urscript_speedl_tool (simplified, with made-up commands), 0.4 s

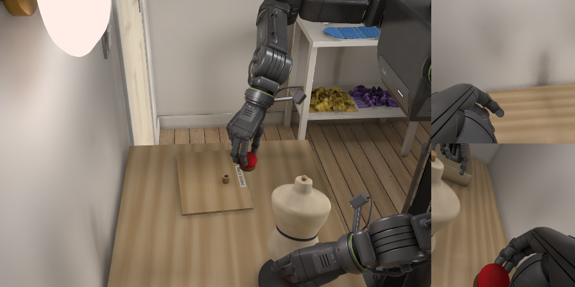R 71 597 793, 0 100 0, -61 0 -80, 30, tips 13 17 105, 19 59 105, 5 60 106, -8 35 47, -18 35 43. L 142 643 536, -19 82 54, 94 1 33, 40, tips 13 -3 105, 13 -76 106, 6 -37 62, -8 -34 55, -18 -33 50. Base. Camera 880, 0 58 82, 100 0 0

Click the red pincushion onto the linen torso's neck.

right: speedl(in_tool([0.176, 0.048, -0.147, -0.01, 0.00, -0.37]), a=5)
right: rq_move(205)
right: set_thumb([0.000, 0.000, 0.000])
right: set_index([0.000, 0.000, 0.000])
right: set_middle([0.000, 0.000, 0.000])
right: set_ring([0.000, 0.000, 0.000])
right: set_little([0.000, 0.000, 0.000])
left: speedl(in_tool([0.000, 0.000, 0.000, 0.00, 0.00, 0.00]), a=5)
left: rq_move(126)
left: set_thumb([0.000, 0.000, 0.000])
left: set_index([0.000, 0.000, 0.000])
left: set_middle([0.000, 0.000, 0.000])
left: set_ring([0.000, 0.000, 0.000])
left: set_little([0.000, 0.000, 0.000])
set_base([0.000, 0.000, 0.000])
